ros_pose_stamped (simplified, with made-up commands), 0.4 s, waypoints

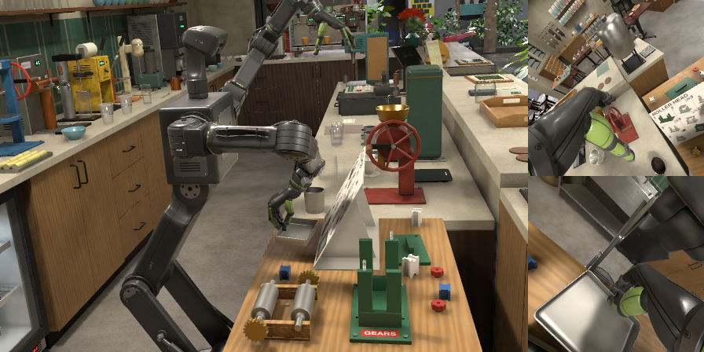R 269 -55 82, 1 0 -100, -99 -10 -1, 0, tips 18 41 123, 22 54 125, 4 51 124, -12 47 121, -28 51 109. L 431 254 592, 0 0 -100, -100 0 0, 96, tips 15 12 123, 21 -106 124, 4 -106 125, -13 -107 122, -28 -104 102. Base. Camera 563 -1758 767, -19 94 -28, 98 17 -7
right_pose: {position: {x: 0.2694, y: -0.0551, z: 0.0819}, orientation: {x: -0.742, y: 0.670, z: -0.003, w: 0.001}}
right_gripper: {position: 0.0000}
right_thumb: {thumb_x: 0.0181, thumb_y: 0.0413, thumb_z: 0.1231}
right_index: {index_x: 0.0215, index_y: 0.0543, index_z: 0.1252}
right_middle: {middle_x: 0.0045, middle_y: 0.0507, middle_z: 0.1244}
right_ring: {ring_x: -0.0118, ring_y: 0.0471, ring_z: 0.1209}
right_little: {little_x: -0.0279, little_y: 0.0508, little_z: 0.1095}
left_pose: {position: {x: 0.4311, y: 0.2536, z: 0.5918}, orientation: {x: 0.707, y: -0.707, z: 0.000, w: 0.001}}
left_gripper: {position: 0.0960}
left_thumb: {thumb_x: 0.0150, thumb_y: 0.0120, thumb_z: 0.1231}
left_index: {index_x: 0.0211, index_y: -0.1056, index_z: 0.1242}
left_middle: {middle_x: 0.0040, middle_y: -0.1062, middle_z: 0.1253}
left_ring: {ring_x: -0.0125, ring_y: -0.1069, ring_z: 0.1215}
left_little: {little_x: -0.0281, little_y: -0.1044, little_z: 0.1022}
base: {forward: 0.0000, left: 0.0000, turn_left: 0.000}

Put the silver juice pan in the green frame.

right_pose: {position: {x: 0.2699, y: -0.0722, z: 0.1210}, orientation: {x: -0.742, y: 0.670, z: -0.005, w: 0.003}}
right_thumb: {thumb_x: 0.0185, thumb_y: 0.0723, thumb_z: 0.1061}
right_index: {index_x: 0.0191, index_y: 0.0348, index_z: 0.1160}
right_middle: {middle_x: 0.0048, middle_y: 0.0428, middle_z: 0.1194}
right_ring: {ring_x: -0.0115, ring_y: 0.0454, ring_z: 0.1201}
right_little: {little_x: -0.0278, little_y: 0.0507, little_z: 0.1095}
left_pose: {position: {x: 0.4310, y: 0.2542, z: 0.5918}, orientation: {x: 0.707, y: -0.707, z: 0.000, w: 0.000}}
base: {forward: -0.0003, left: -0.0004, turn_left: 0.000}
